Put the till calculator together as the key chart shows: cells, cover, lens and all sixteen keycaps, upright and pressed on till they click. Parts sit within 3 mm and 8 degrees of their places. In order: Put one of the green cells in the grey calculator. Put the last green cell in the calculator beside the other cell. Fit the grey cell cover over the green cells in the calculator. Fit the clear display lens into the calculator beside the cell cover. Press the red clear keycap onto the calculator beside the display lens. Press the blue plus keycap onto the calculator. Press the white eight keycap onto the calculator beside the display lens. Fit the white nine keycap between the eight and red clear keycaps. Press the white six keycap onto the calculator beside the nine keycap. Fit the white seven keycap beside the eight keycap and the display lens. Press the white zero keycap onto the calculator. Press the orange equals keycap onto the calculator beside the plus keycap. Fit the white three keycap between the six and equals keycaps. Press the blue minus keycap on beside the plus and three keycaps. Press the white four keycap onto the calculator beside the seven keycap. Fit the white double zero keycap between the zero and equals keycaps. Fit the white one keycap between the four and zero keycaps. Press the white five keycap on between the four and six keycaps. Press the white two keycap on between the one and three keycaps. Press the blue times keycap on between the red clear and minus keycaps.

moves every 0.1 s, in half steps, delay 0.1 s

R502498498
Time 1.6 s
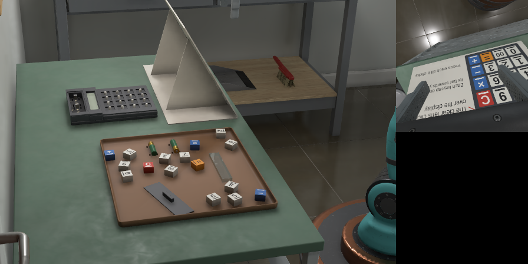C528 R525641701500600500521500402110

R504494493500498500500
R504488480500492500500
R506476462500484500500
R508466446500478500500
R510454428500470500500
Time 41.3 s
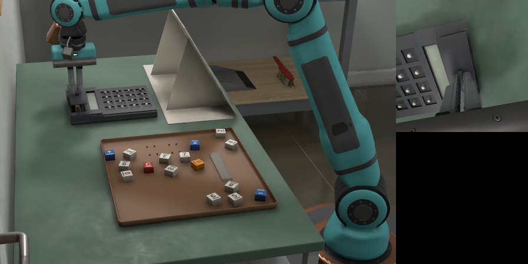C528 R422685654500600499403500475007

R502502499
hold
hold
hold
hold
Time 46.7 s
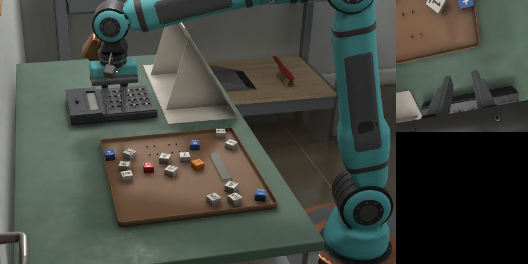C528 R454681616500600500403500475031

R612498417
R614498421
R617498426
R620498430
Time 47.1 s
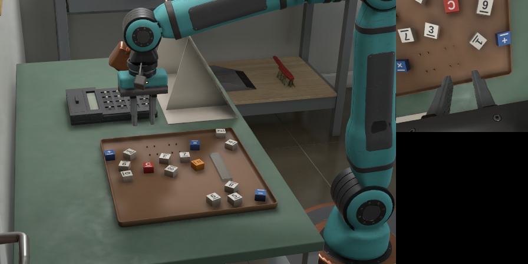C528 R475681600499600500403500476031

R623496435
R624500438
R621504443
R614514448
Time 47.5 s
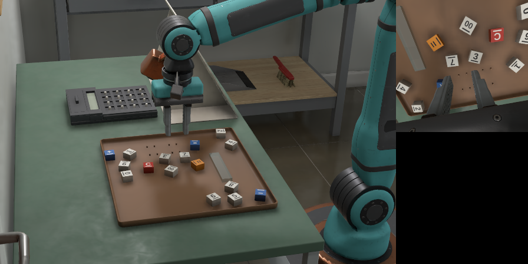C528 R494681590499600500403499476031

R602524455
R583534465
R564544474
R541548483
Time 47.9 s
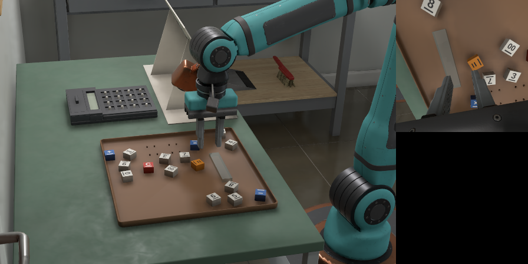C528 R512685581499600500403499476031

R523548491
R509540496
R502530500
R502518500
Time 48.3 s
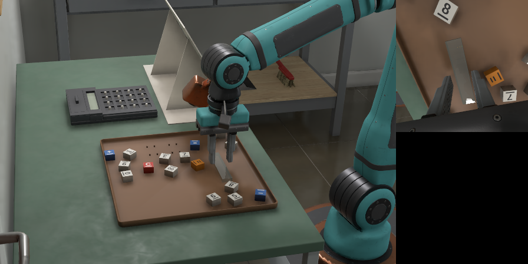C528 R517694579500600500403500476031

hold
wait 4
R500498502
hold
hold
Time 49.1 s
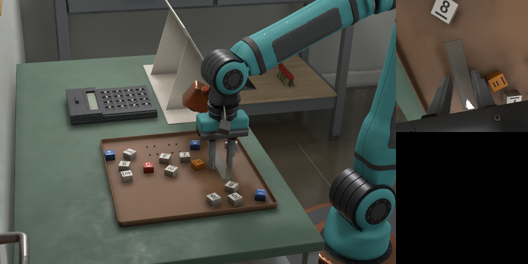C528 R517696579500600500403500476031

R501498502
hold
hold
R502498500500500500469
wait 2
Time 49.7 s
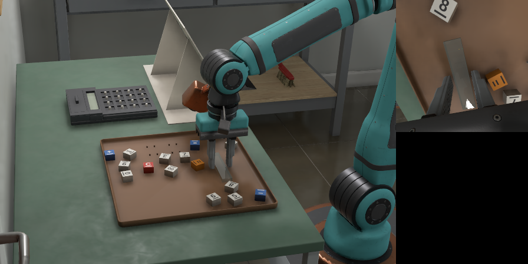C528 R517696579500600500403500476024

hold
R502492500
R502480500
R496460501
R485442504
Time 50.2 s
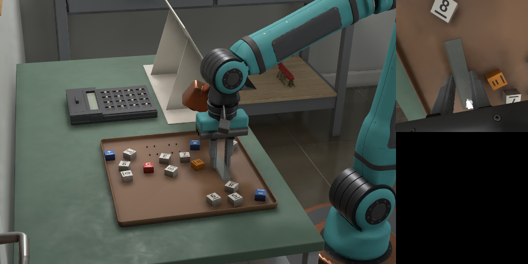C528 R517694579500600500403500476023

R461430507
R435428513
R407436519
R387446526
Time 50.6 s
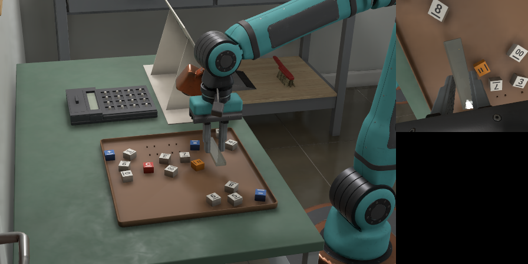C528 R509683581500600499403500476023

R378458530
R372468535
R373478541
R373486548
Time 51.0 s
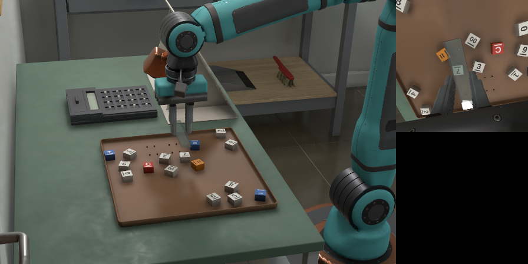C528 R488676586501600499403500476023

R377492557
R381496566
R389498578
R397498586
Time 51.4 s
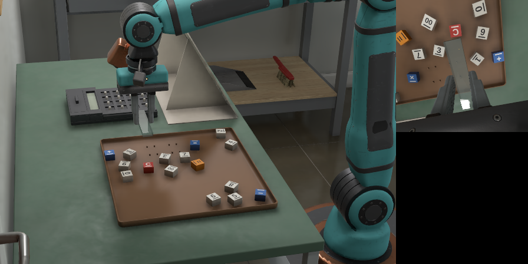C528 R466675596501600499403500476023

R405498596
R413498605
R424498613
R432498620
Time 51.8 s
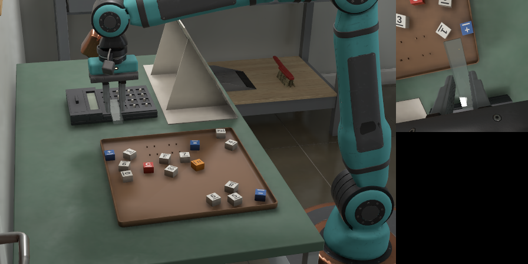C528 R452675610501600499403500476023

R442498624
R448498625
R454502625502498500500
R461508620
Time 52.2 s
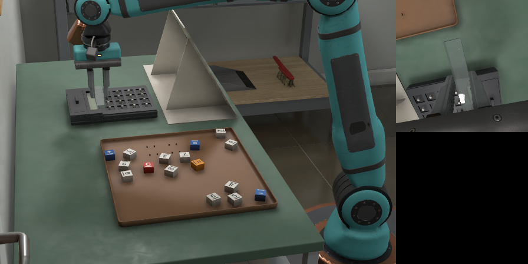C528 R440675631500600499403500476023

R468518607
R475528591
R483534568
R489540545
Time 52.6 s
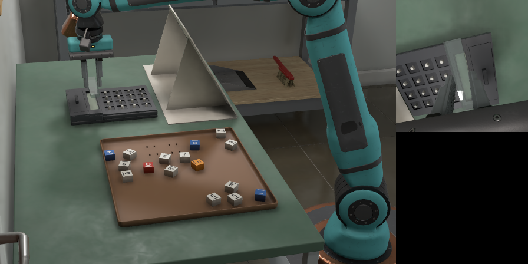C528 R433679652501600499403500475023

R496536524
R500530508
R501518502
hold
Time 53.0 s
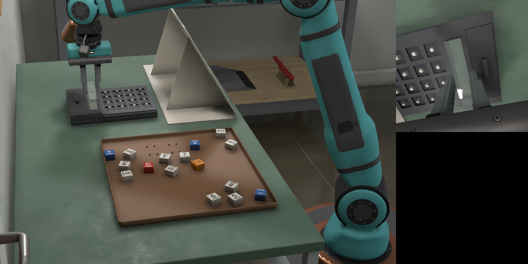C528 R432685656500600500403500475023

hold
R502498499
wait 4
R503496497
hold
hold
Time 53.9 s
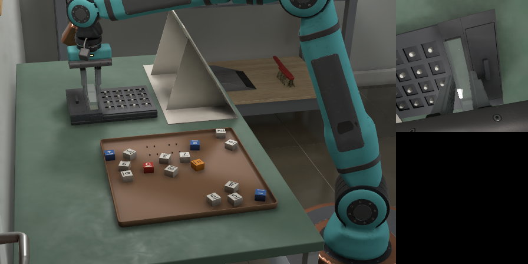C528 R432686656500600500403500475023

hold
R502496499
hold
R502498499
R502504499
R502512499
R502516499
